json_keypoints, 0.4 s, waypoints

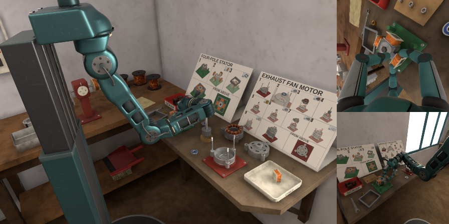R 389 249 79, -24 60 -76, 26 -71 -65, 30, tips 0 -15 148, 23 13 152, -24 14 152. Base. Camera 170 -848 732, 12 87 -49, 98 -19 -9
{"arm": {"points": [417.3, 176.6, 170.6, 382.0, 266.9, 95.6, 395.2, 231.4, 63.2], "thumb": [0.0, -15.4, 147.8], "index": [22.7, 13.1, 152.0], "middle": [-24.2, 14.0, 152.0]}, "base": [0.0, 0.0, 0.000]}

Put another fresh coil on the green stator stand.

{"arm": {"points": [413.0, 188.6, 170.5, 379.8, 273.2, 90.4, 388.8, 249.0, 68.2], "thumb": [0.0, -14.4, 147.8], "index": [6.7, 4.1, 145.0], "middle": [-8.2, 5.0, 145.0]}, "base": [0.1, 0.0, -0.001]}
